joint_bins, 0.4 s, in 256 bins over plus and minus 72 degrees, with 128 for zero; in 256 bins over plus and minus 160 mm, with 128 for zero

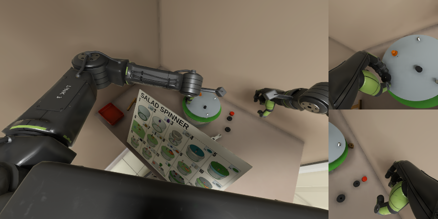R joints 82 81 -90 120 58 -56 48, 455 -348 165, 0 0 -100, 100 0 0, 30, tips 16 16 107, 16 77 108, 6 44 75, -10 40 66, -21 40 59. L joints 84 11 -96 101 45 -83 90, 477 -55 142, 1 0 -100, -100 8 -1, 18, tips 16 -30 124, 24 -64 125, 6 -62 126, -10 -40 59, -21 -40 54. Torso joints 447. Base. Head 9 56. Camera 94 8 604, 55 8 -83, 15 -99 0

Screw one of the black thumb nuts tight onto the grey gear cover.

128 128 128 128 128 128 128 78 128 128 128 128 128 128 128 128 128 128 128 128 128 128 128 135 143 121 125 157 182 47 8 129 124 127 128 130 128 128 129 127 128 128 127 128 127 127 127 128 128 128 128 128
